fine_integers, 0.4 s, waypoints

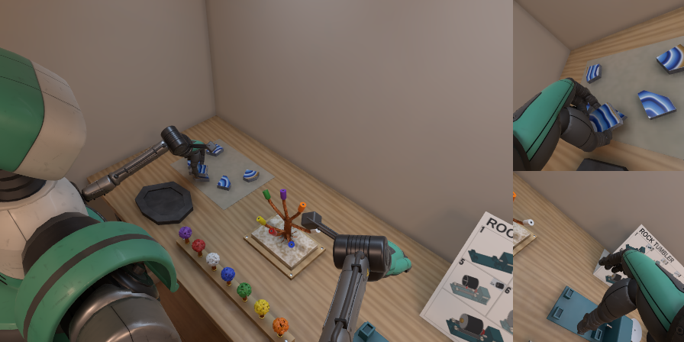R 417 -397 1042, 0 0 -100, 100 0 0, 96, tips 15 -12 123, 21 106 124, 4 106 125, -13 107 122, -28 104 102. L 539 289 839, 2 1 -100, -84 -54 -2, 24, tips 15 -18 124, 15 -71 125, 6 -44 67, -9 -40 59, -21 -40 53. Base. Camera -23 -545 1678, 53 53 -66, 70 -71 -1
41713,-39668,104190,-22213,-22203,0,9600,1495,-1203,12307,2111,10563,12425,395,10632,12533,-1254,10667,12163,-2815,10435,10224,53927,28906,83916,-27380,15038,-262,2399,1508,-1807,12414,1474,-7050,12528,642,-4362,6702,-950,-4000,5880,-2122,-3973,5337,0,0,0

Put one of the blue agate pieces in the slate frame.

41743,-39661,104179,-22215,-22206,-1,9600,1492,-1200,12307,2112,10562,12425,393,10631,12533,-1256,10666,12164,-2816,10434,10224,44100,28778,83819,-30814,5073,-51,900,1583,-3003,12229,1618,-5933,12252,642,-4364,6293,-1050,-4152,5677,-2122,-4073,5137,6,-5,0
